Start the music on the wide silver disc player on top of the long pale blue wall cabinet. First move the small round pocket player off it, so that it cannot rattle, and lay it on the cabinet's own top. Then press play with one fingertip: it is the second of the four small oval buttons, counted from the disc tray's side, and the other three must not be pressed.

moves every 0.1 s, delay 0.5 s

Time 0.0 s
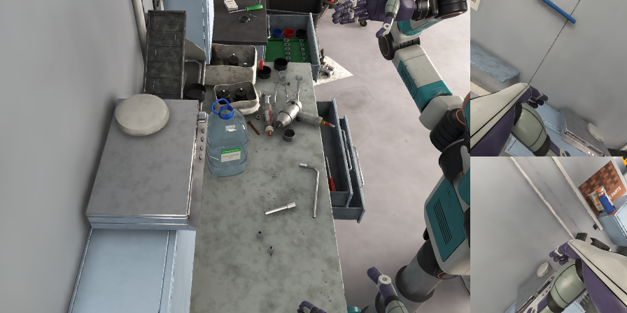C551 R571633455430518431430498571093t515490622i521603619m504605623r487605619l472601598e627691518 L539640304459531586590500543093t515510622i521397619m504395623r487394619l472398598e595708268

hold
R493501499
R482504498501501499500
R469508496501502497500 L500500500
R457511495502502497500
R448513494502503497500
R444514493502503496500
R443515493503503496500
R442515493503504496500e470502485
R442515493502504496500
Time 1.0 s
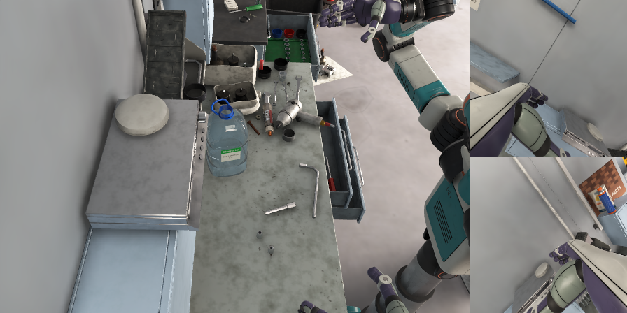C551 R561635453429521433431499572093t515490622i521603619m504605623r487605619l472601598e623691517 L539640304459531586590500543093t515510622i521397619m504395623r487394619l472398598e595708268

R443514493502504497500
R442515493502503497500
R441514494502503496500
R441514494502504496500e472499475
R442514493503504497500e473497473
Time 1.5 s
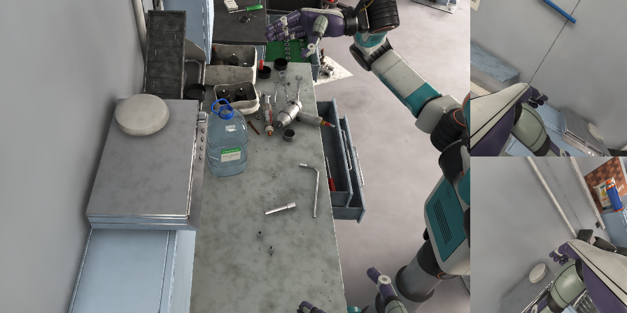C551 R529644450428530438435501576093t515490622i521603619m504605623r487605619l472602598e605693509 L539641304459531586590500543093t515510622i521397619m504395623r487394619l472398598e595708268

R443514493503504497500e473495470
R442514493502504496500e475495467
R442514494502504497500e474491463
R442515494502504497500e476490460
R447514494502503497500
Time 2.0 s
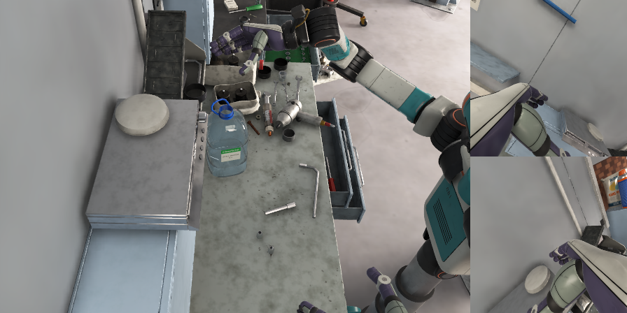C551 R496653447427539444440502580093t515490622i521603619m504605623r487605619l472602598e588693497 L539641304459531586590500543093t515510622i521397619m504395623r487394619l472398598e595708268

R454516495502502498500
R463513496501502499500
R472511498500502499500
R481507499500502500500
R488504500
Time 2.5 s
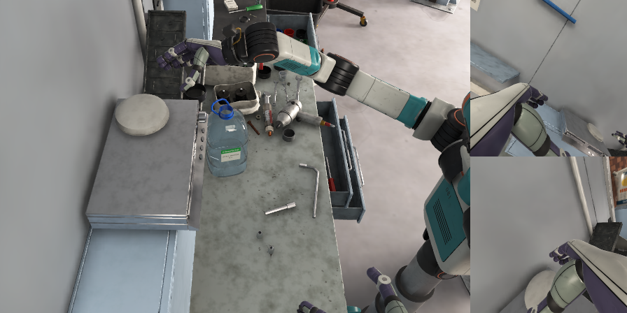C551 R464662443427547450445503583093t515490622i521603619m504605623r487605619l472602598e574690477 L539641304459531586590500543093t515510622i521397619m504395623r487394619l472398598e595708268

R494501500
R498500500
hold
hold
hold
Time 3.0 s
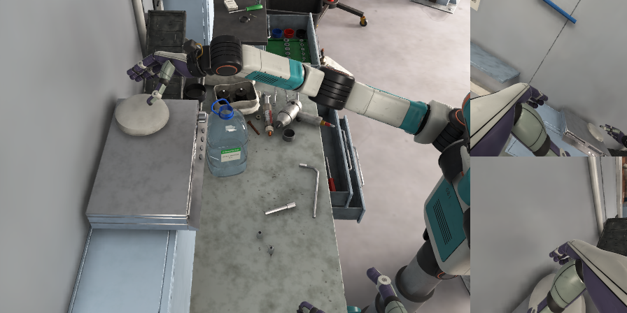C551 R447669441427550453447502585093t515490622i521603619m504605623r487605619l472602598e567685458 L539641304459531586590500543093t515510622i521397619m504395623r487394619l472398598e595708268

hold
hold
R501499501
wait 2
R500500500
R495504501
R489510502
R486517501
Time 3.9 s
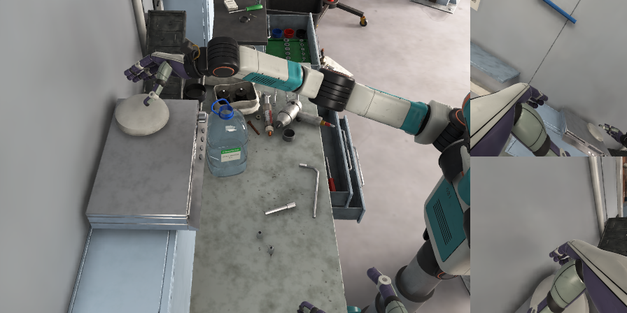C551 R446670441427550453447502585093t515490622i521603619m504605623r487605619l472602598e566684456 L539641304459531586590500543093t515510622i521397619m504395623r487394619l472398598e595708268

R487522500
R493521501
R498517502
R500511502
R501507500500500499500
R502502495
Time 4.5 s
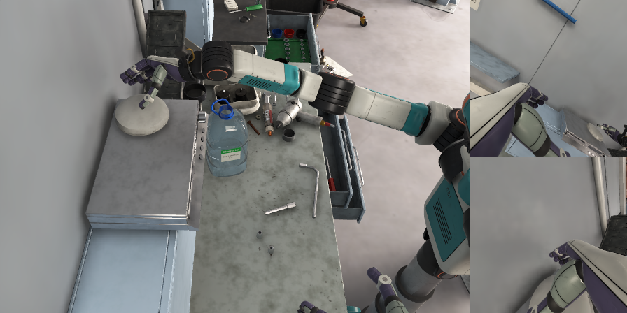C551 R442674442427550453447502585093t515490622i521603619m504605623r487605619l472602598e565684451 L539641304459531586590500543093t515510622i521397619m504395623r487394619l472398598e595708268

R504500491
R506500487500498500500
R508500483500496500500 L501499501
R509499477500494500500e501505508
R511499472500493500500e502505509
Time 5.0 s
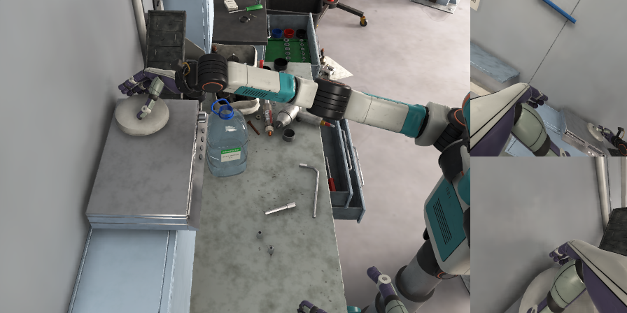C551 R439683443427550453447503585093t515490622i521603619m504605623r487605619l472602598e564689452 L539641304459531586590500543093t515510622i521397619m504395623r487394619l472398598e595708268

R513499471500493500500r500498501
R513499473500493500500
R514499473500493500500
R515499473500493500500
R515499473500492500500r499500500
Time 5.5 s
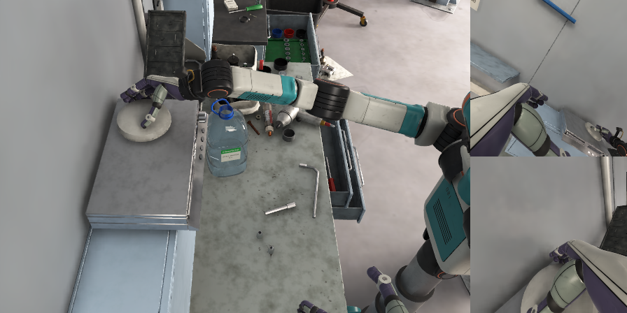C551 R443683434430550449443503582093t515490622i521603619m504605623r488607619l472602598e565692455 L539640304459531586590500543093t515510622i521397619m504395623r487394619l472398598e595708268

R516499474500492500500
R517499475499493500500
R517500475499493500500r500499500
R518499475500493500500e501501504
R518499476500493500500r500497500
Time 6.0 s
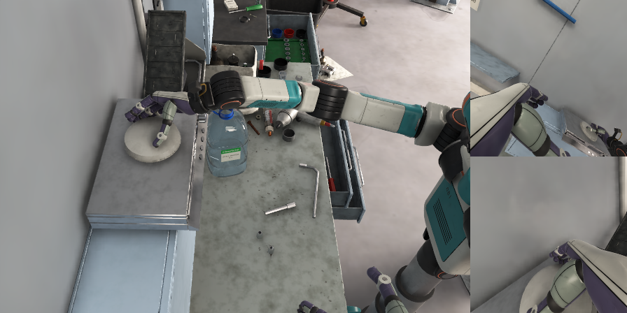C551 R450683418437550441433502574093t515490622i521603619m504605623r488606620l472602598e565696458 L539640304459531586590500543093t515510622i521397619m504395623r487394619l472398598e595708268

R518499479500493500500
R516499482500494499500
R512499486500495499500r500498501
R510499489500496500500
R507500493r501498501
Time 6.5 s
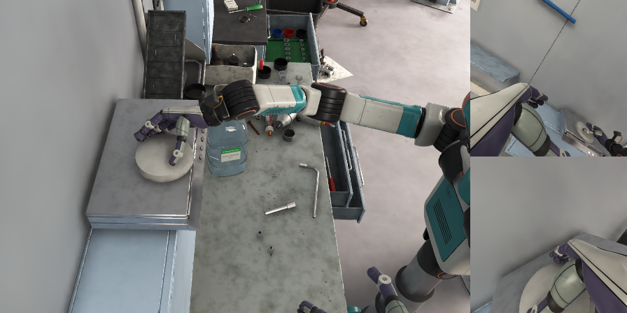C551 R459683404445550433423502564093t515490622i521603619m504605623r487607619l472602598e565699460 L539640304459531586590500543093t515510622i521397619m504395623r487394619l472398598e595708268

R504500496500499500500
R502500498r501498501
Rr500498501
Rr500499501
R501499500r499500500
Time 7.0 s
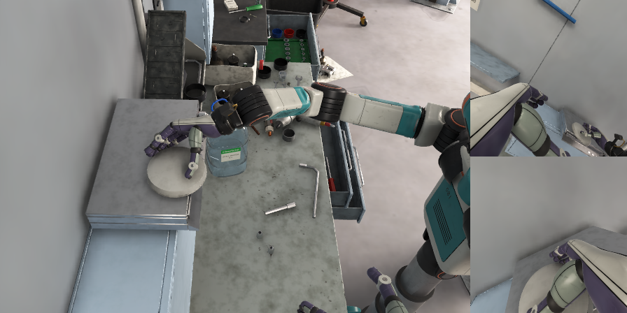C551 R467682395452550428417502556093t515490622i521603619m504605623r487605619l472602598e566700461 L539640304459531586590500543093t515510622i521397619m504395623r487394619l472398598e595708268

hold
Rr499501500
hold
R503496499501500502500t500503500i500497501m500497500r500498500l500498501
R509489498504501505500t500511502i500495502
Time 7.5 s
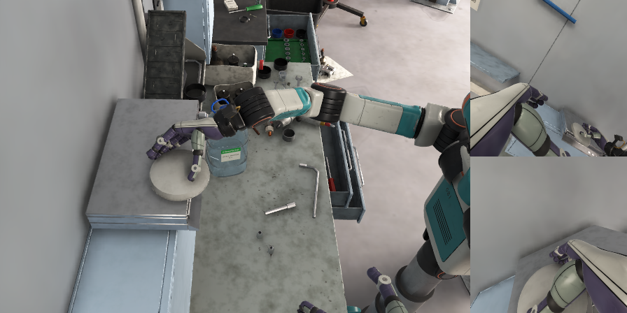C551 R468683393453550427416502555093t515490622i521603619m504605623r488604620l472602598e566700461 L539640304459531586590500543093t515510622i521397619m504395623r487394619l472398598e595708268

R517484497508502510500t500522502i500490503m500494501r500495499l500496502
R524484496511503514500t501536499i499483503m500489501
R530493498513503516500t501530498i499485503m500489501r500494499l500496502
R535507502515504517500t500487498i500502499m500502499r500499500l500503499e509510524 Le500499500
R534515505515504518500t499479499i501505499m500503499r500497500l500501499e511514525
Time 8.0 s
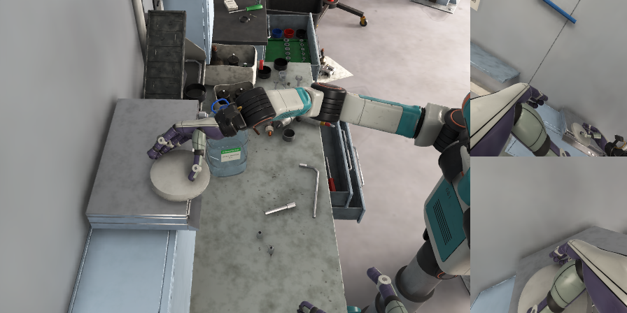C551 R469681393452550428417500555093t515492622i521602620m504604623r487604620l472600599e566700461 L539641304459531586590500543093t515510622i521397619m504395623r487394619l472398598e595708268

R529516505515503519500m500500499r500495500l500499501e510517520
R521514502515503519500t500498499i500498500l500494503e508514515
R512511500515504519500t500502500m500495500r500494500
R506508499516504519500t500503500i500495501m500495500r500494500l501495502
R504506500516504518500t500502500m500495500r500494500l501496501
